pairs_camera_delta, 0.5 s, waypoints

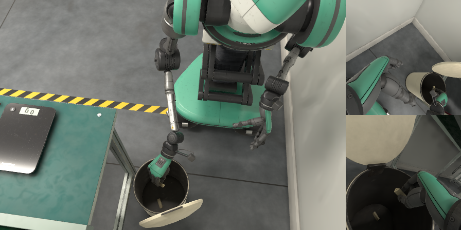R -56 295 1186, -6 73 69, -64 50 -59, 0, tips 16 37 124, 16 59 126, 7 44 68, -10 42 60, -21 40 54. L 270 80 1017, -76 51 40, -63 -74 -26, 96, tips 15 12 123, 21 -106 124, 4 -106 125, -13 -107 122, -28 -104 102. Camera 1544, 0 -44 -90

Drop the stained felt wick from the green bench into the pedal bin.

R: position x=+0 y=+0 z=+0 grip=+50 thumb thumb_x=+0 thumb_y=-34 thumb_z=+2 index index_x=+2 index_y=+38 index_z=+1 middle middle_x=-3 middle_y=+28 middle_z=+50 ring ring_x=-2 ring_y=+18 ring_z=+49 little little_x=+1 little_y=+3 little_z=+33 | L: position x=+0 y=+0 z=+0
